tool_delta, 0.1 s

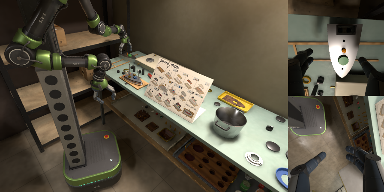R -188 623 818, 29 95 11, 89 -31 34, 49, tips 0 -34 146, 12 32 147, -12 32 147. L -156 676 1714, -1 100 0, 75 1 66, 116, tips 0 67 146, 12 -66 147, -12 -66 146. Base. Camera 775, 3 59 81, 100 -4 0

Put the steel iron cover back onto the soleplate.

R500500500500500500501t500500500i500500500m500500500 L495523511499500491499t500499500i500500500m500501501 B500500500
